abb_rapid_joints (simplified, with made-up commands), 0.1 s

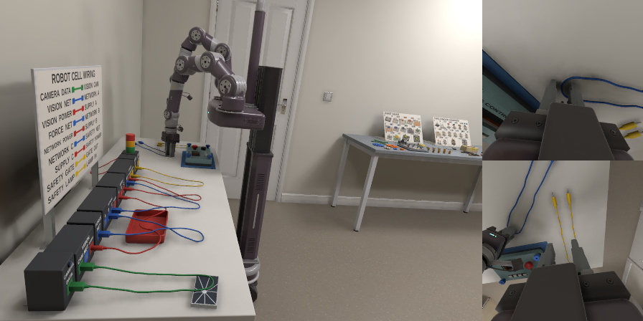R joints 14 10 43 111 -1 16 -13, 337 -262 982, 0 -1 -100, 0 -100 1, 34. L joints -42 54 34 82 0 12 87, 338 -61 814, -1 1 -100, 71 -71 -1, 26. Torso joints 807. Base. Camera 236 1597 1322, -17 -94 -29, -98 14 12
T_ROB_R: MoveAbsJ [14.4,9.6,42.9,111.0,-1.2,16.2,-13.4], v10, fine, tool0;
T_ROB_R: g_MoveTo 34.5;
T_ROB_L: MoveAbsJ [-41.9,53.5,33.8,81.5,-0.1,11.6,87.1], v10, fine, tool0;
T_ROB_L: g_MoveTo 25.6;
Set_torso [806.5];
Set_base [0.0,0.0,0.0];

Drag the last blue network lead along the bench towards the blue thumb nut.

T_ROB_L: MoveAbsJ [-41.8,53.3,34.0,81.8,0.4,10.9,86.9], v20, fine, tool0;
T_ROB_L: g_MoveTo 0.0;
Set_base [-0.1,-0.2,0.0];
